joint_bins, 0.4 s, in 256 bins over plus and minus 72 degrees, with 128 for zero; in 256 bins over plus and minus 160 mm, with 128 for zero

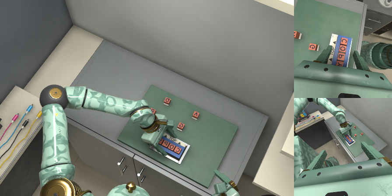R joints 90 32 -23 139 -121 121 -11, 335 -77 391, 30 70 -65, 94 -32 10, 110. L joints 109 50 -116 112 -86 46 -46, 477 126 81, 6 -55 -83, -99 -11 0, 68. Torso joints 260. Base. Camera 72 -129 1470, 33 28 -90, 59 -81 -4

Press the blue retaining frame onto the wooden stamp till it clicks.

128 128 128 128 128 128 128 255 141 138 132 143 127 138 133 157 128 128 128 128
